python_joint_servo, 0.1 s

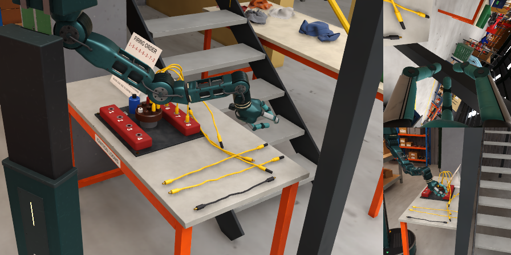R joints 61 51 55 14 -91 -19, 483 -566 1132, 70 -50 -51, 33 -41 85, 29, tips 0 -23 152, 20 12 152, -19 11 152. Torso joints 827. Base. Camera -1004 -1016 1952, 77 40 -50, 49 -87 6
arm.servo_j([1.072, 0.884, 0.965, 0.237, -1.581, -0.323])
arm.gripper.move(0.029)
arm.move_thumb(0.000, -0.023, 0.152)
arm.move_index(0.020, 0.012, 0.152)
arm.move_middle(-0.019, 0.011, 0.152)
torso.move(0.827)
base.move(0.000, 0.000, 0.000)

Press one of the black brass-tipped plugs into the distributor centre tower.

arm.servo_j([1.071, 0.884, 0.965, 0.236, -1.581, -0.322])
arm.move_thumb(0.000, -0.023, 0.153)
arm.move_middle(-0.020, 0.012, 0.152)
